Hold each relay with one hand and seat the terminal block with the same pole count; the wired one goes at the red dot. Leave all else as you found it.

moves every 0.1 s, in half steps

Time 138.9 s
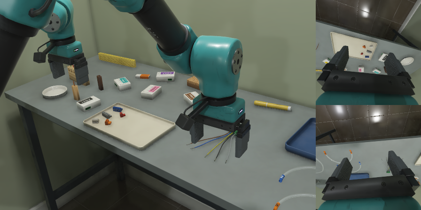C528 R523613416499600500419499559094 L427603498500600500419500559094

hold
R499502508
R498504518501502498500
R498508539502506494500
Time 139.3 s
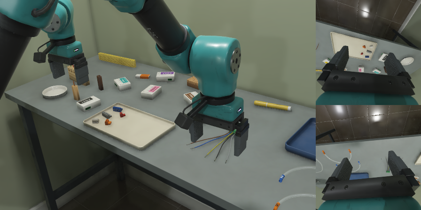C528 R523613419500600501420500560094 L427603498500600500419500559094

R497514560502508492500
R497520581504510493500
R494522595505512491500
R494522603506512489500
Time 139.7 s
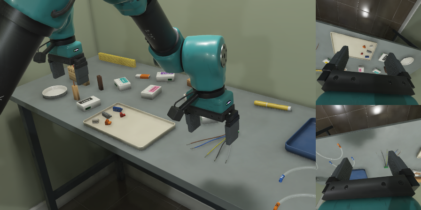C528 R522618437507600503425503566094 L427603498500600500419500559094

R493522605506512487500
R493522605508512488500
R493522605508512490500
R493524605508514490500
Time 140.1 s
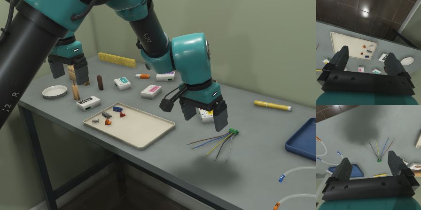C528 R521622457514599506431506572094 L427603498500600500419500559094

R496524604508514490500
R496522604508512490500
R494522603508512488500
R494522603508512488500
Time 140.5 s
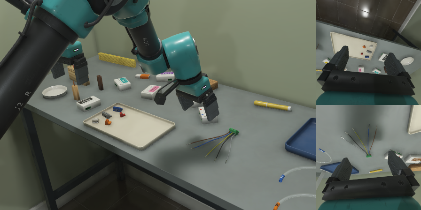C528 R519628482524597509441507580094 L427603498500600500419500559094

R493524605508512490500
R494522603509512490500
R496522604509512490500
R496522602509512490500
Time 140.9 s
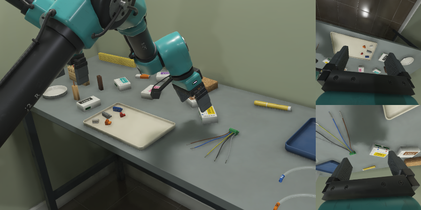C528 R518632505532594512449506586094 L427603498500600500419500559094

R494522603510512489500
R494522603510512489500
R496522604509510490500
R497522600509510490500
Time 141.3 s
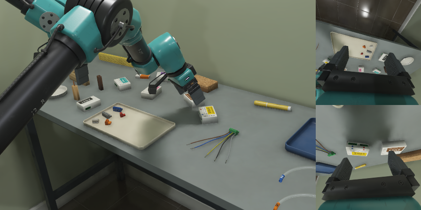C528 R517637528539591515457504590094 L427603498500600500419500559094

R496524597509510490500
R496524585509510490500
R497524568507508492500
R500520544506504496500
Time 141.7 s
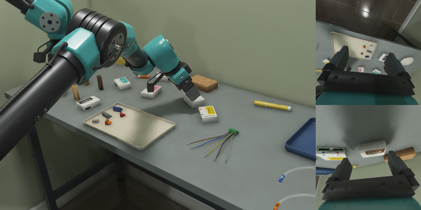C528 R516642543545588517463501593094 L427603498500600500419500559094

R501516523503502497500
R501510511
hold
hold
hold
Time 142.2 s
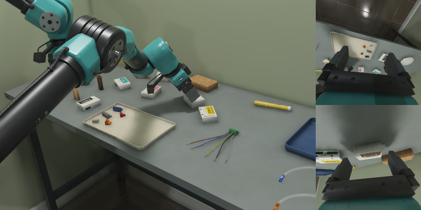C528 R516644547547587518464500593094 L427603498500600500419500559094

hold
R500504500
R500510500
R500518500
R500524500
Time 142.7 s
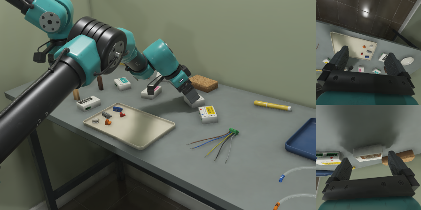C528 R516646547547587518464500593094 L427603498500600500419500559094

R499526502
R499524502
R500518500
R500512500
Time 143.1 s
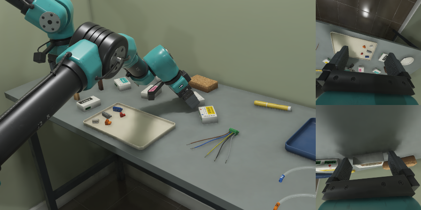C528 R516651547547587518464500593094 L427603498500600500419500559094

R500506500
hold
R500500500500500500460
R500500500500500500460
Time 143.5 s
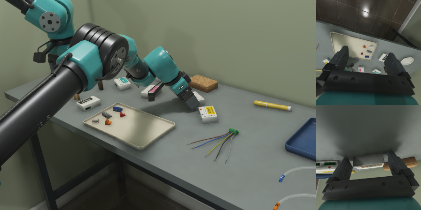C528 R516652547547587518464500593089 L427603498500600500419500559094

R500500500500500500460
R500500500500500500460
R500500500500500500490
R500500500500500500490
R500500500500500500490
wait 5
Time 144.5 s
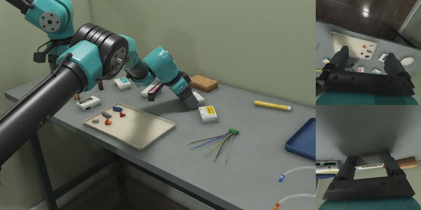C528 R516652547547587518464500593074 L427603498500600500419500559094

R500492500 L504508508
R500482500 L509518518500498500491
R500468500 L519530533500496500500
R501456498 L525542546500494500485
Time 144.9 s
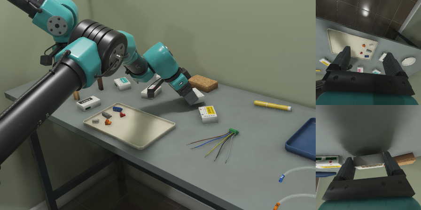C528 R516647547547587518464500593074 L430608503499600500418500557081

R500448494499496502500 L532554557500494500500
R499448485495490503500 L537562567501494498490
R497458465490478505500 L538566569501492498500
R494472448487466508500 L538566569502492501490
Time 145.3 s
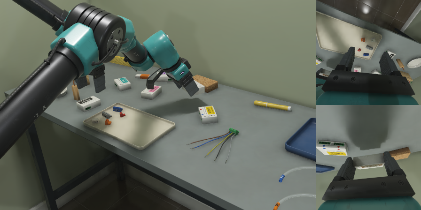C528 R515637541542589519453503588074 L438621517500600499415500552062

R493488430486454512500 L539564567502492501500
R491498417483446513500 L537564569501492498491
R492502409483442513500 L535564566501494498500
R490502408485438514500 L534564564502494501494
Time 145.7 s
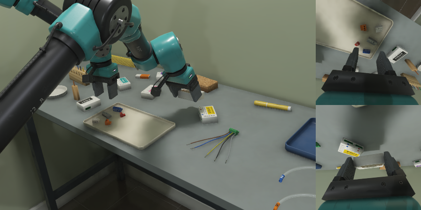C528 R513637524525594522421506561074 L446635532500600499412500548044

R490502408489438513500 L529558554502494501500
R489502410492440512500 L523548539501496498500
R492502415496442511500 L515532524501498498500
R492502415499442510500 L508522513
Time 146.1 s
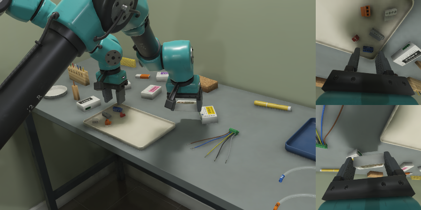C528 R511637505506596526402501520074 L450645540500600499411500545043

R493502418501444509500 L503510505
R491502419503444509500 L501504503
R491502419505446510500
R491502417508444509500
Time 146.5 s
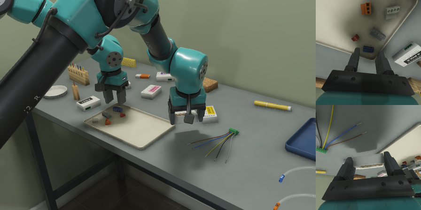C528 R509637487489595529402495479074 L450646540500600500411500545043

R492500415510442508500
R492500415512442508500
R491502413516442507500
R493508418518446508500
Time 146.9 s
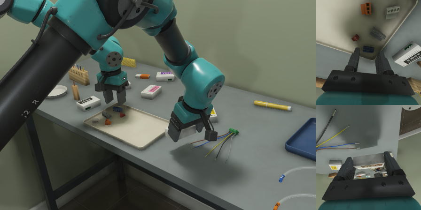C528 R507637469472591531420496440074 L450645540500600500411500546043

R493514426516454507500
R495526444515466505500
R497538463511478504500
R497548482504488501500
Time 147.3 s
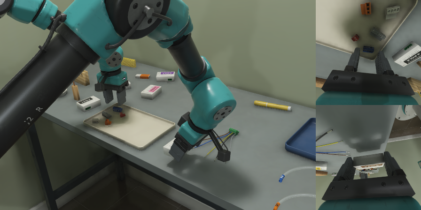C528 R506644458462587532436500423074 L450645540500600500411500545043

R500546494500496500500
R498538499
R500528500
R500518500
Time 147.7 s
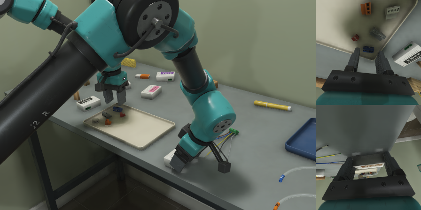C528 R506652458461587531437500422074 L450645540500600500411500546043

R503508499
hold
R500504500498500499500
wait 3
L500506500500498500500
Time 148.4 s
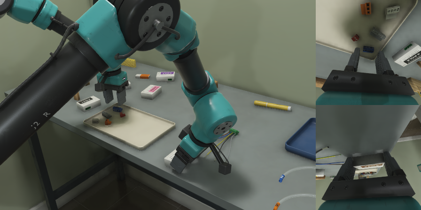C528 R506652458461586532437500422074 L450645540500600500411500545043

L500512500
L499522502
L499526502
L500524500
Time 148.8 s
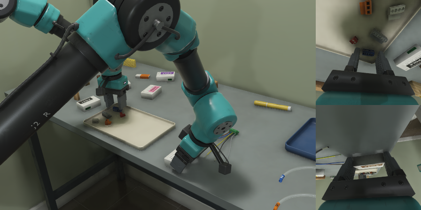C528 R506652458461586532437500422074 L450650540500600500411500545043

L500516500
hold
L500502500500500500460
L502500501500500500460
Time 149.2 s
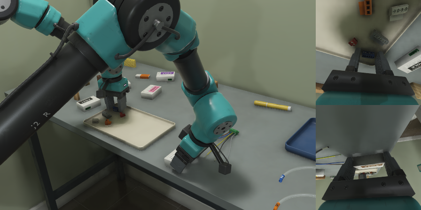C528 R506652458461586532437500422074 L450652540500600500411500545035

L500500500500500500460
L500500500
hold
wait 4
L500494500
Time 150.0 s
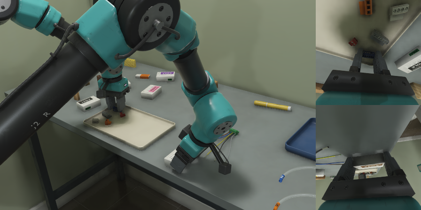C528 R506652458461586532437500422074 L450652540500600500411500545030

L500486500
L501474498
L501466496500502500500
L507466484500510500500
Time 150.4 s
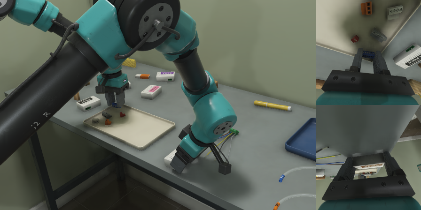C528 R506652458461586532437500422074 L450647540500600500411500545030

L515470467500520500500
L524476445500532500500
L531488430500544500500
L535500419500548500500
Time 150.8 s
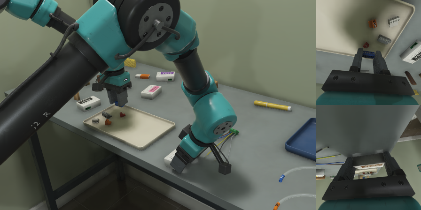C528 R506652458461586532437500422074 L455642529500600500424500565030

L535506419500548500500
L529514431500540500500
L521524448500530500500
L513532473500518500500
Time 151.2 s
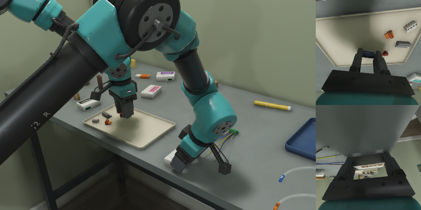C528 R506652458461586532437500422074 L461645514500600500446500584030

L506534487500508500500
L501528496
L501522498
L500514500
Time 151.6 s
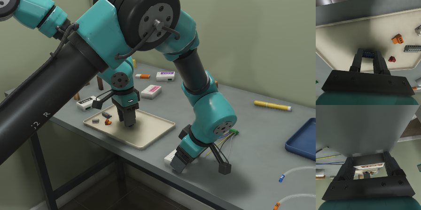C528 R506652458461586532437500422074 L462650513500600500449500586030

L499508502
hold
L500502500500500500512
hold
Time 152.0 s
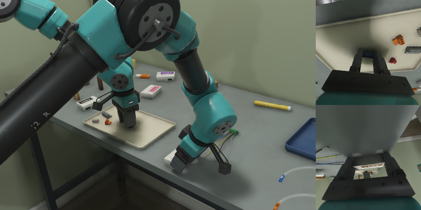C528 R506652458461586532437500422074 L462652513500600500449500586030

hold
hold
hold
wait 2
L496500499
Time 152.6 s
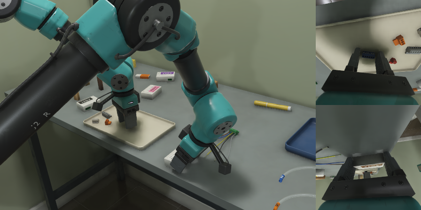C528 R506652458461586532437500422074 L462652513500600500449500586042

L492502498
L489504494
L488506492
L488506492
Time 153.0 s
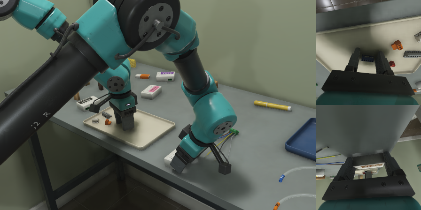C528 R506652458461586532437500422074 L460653511500600500449500586042

L491506495
L496504499
hold
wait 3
L500502500
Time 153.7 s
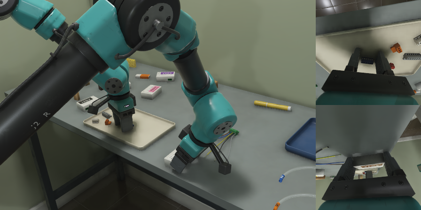C528 R506652458461586532437500422074 L459654511500600500449500586042

hold
L500504500
hold
hold
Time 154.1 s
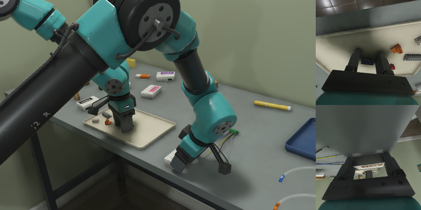C528 R506652458461586532437500422074 L459654511500600500449500586042

L500500500500500500460
L500500500500500500460
L500500500500500500460
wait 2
L502500501500500500461
hold
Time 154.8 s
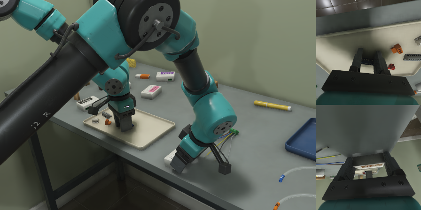C528 R506652458461586532437500422074 L459654511500600500449500586031

hold
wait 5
L500494500
L500486500
L500476500
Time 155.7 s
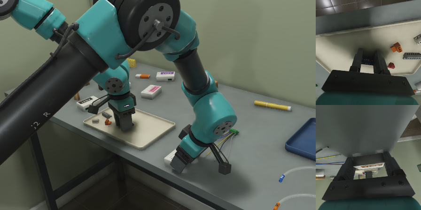C528 R506652458461586532437500422074 L459653511500600500449500586030

L501468496500504500500
L506466487500512500500
L514470477499522502500
L523480463499534502500
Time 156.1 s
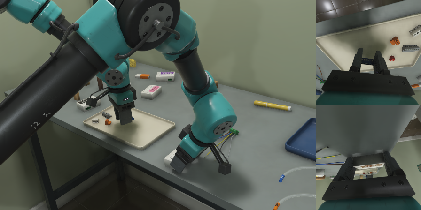C528 R506652458461586532437500422074 L461646508500600500457500590030

L529492449500546500500
L534500440500556500500
L538504436500560500500
L541504433500562500500
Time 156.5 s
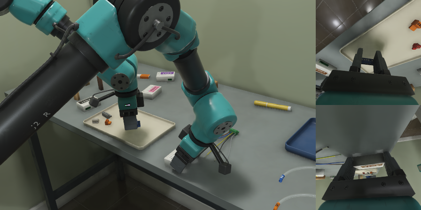C528 R506652458461586532437500422074 L468645496500600500496500600030

L538504435500562500500
L538506435500560500500
L538506435501560498500
L537510438501554498500
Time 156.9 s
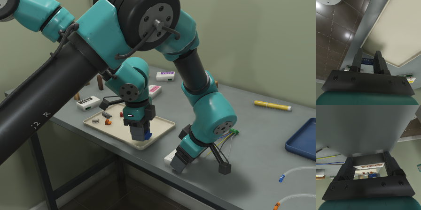C528 R506652458461586532437500422074 L475646483500600500536500593030

L536514447500544500500
L533522456500530500500
L527522469500516500500
L517518480500508500500
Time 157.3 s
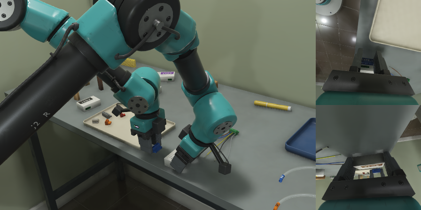C528 R506652458461586532437500422074 L484650472500600500562500578030

L512512489
L506508496
hold
hold
hold
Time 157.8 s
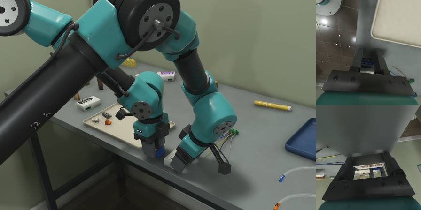C528 R506652458461586532437500422074 L485652470500600501563500578030

hold
L505502497
L510504495499500502500
L514506490
L514508488
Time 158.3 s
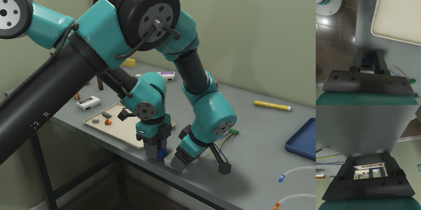C528 R506652458461586532437500422074 L486653470499600500563500578030

L514506490
L511502493
L506498494
L506500496
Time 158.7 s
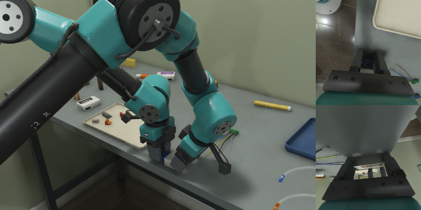C528 R506652458461586532437500422074 L489654467499600500563500578030

L505500497
L503500497
hold
hold
